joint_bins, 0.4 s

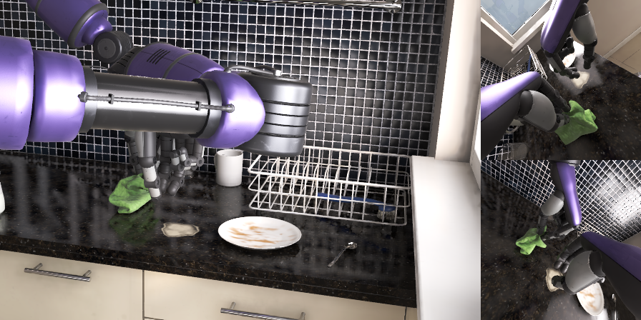R joints 85 6 -91 103 -133 74 -111, 634 196 111, 0 1 -100, 84 54 1, 24, tips 26 57 218, 41 107 219, 11 107 219, -17 71 116, -37 68 104. L joints -48 131 29 114 106 -26 -3, 673 366 100, -10 11 -99, -66 74 14, 1, tips 26 -62 218, 42 -88 220, 12 -90 219, -18 -75 98, -39 -73 89. Torso joints 506. Camera -12 -1170 614, 52 81 -27, 85 -53 4

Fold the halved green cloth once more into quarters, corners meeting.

128 128 128 128 128 128 128 36 128 128 128 128 128 128 128 128 128 128 128 128 128 128 128 132 124 129 130 130 124 126 0 128 128 128 128 128 128 128 128 128 128 128 128 128 128 128 128
